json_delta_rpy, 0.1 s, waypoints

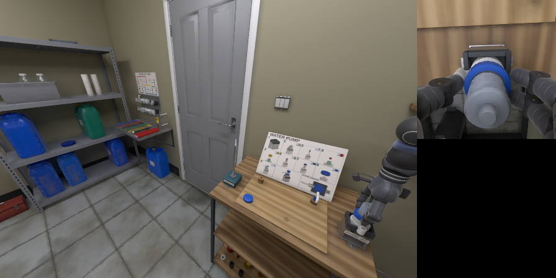R 799 -189 143, 0 1 -100, 100 -9 0, 57, tips 0 -41 176, 15 39 178, -15 38 178. Base. Camera 129 53 640, 70 57 -42, 63 -78 -1

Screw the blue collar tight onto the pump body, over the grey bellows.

{"arm": {"position": {"x": 0.0, "y": -0.1, "z": -0.2}, "rotation": {"roll": 0.0, "pitch": 0.1, "yaw": 1.5}, "grip": 0.39, "thumb": {"thumb_x": 0.0, "thumb_y": -0.6, "thumb_z": 0.0}, "index": {"index_x": 0.0, "index_y": 0.5, "index_z": 0.0}, "middle": {"middle_x": 0.0, "middle_y": 0.4, "middle_z": 0.0}}, "base": {"forward": 0.1, "left": 0.1, "turn_left": 0.0}}
